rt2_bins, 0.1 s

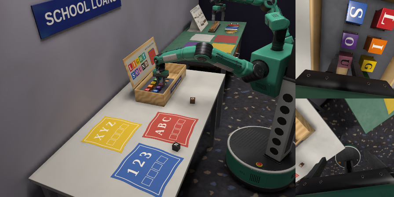R 577 -31 432, 0 0 -100, 0 -100 0, 110. L 582 605 86, 0 0 -100, 89 45 0, 34. Base. Camera -660 1674 961, 69 -51 -52, -63 -77 -7

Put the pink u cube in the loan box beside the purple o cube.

0 128 128 128 128 128 128 0 128 128 128 128 128 128 141 128 128 128
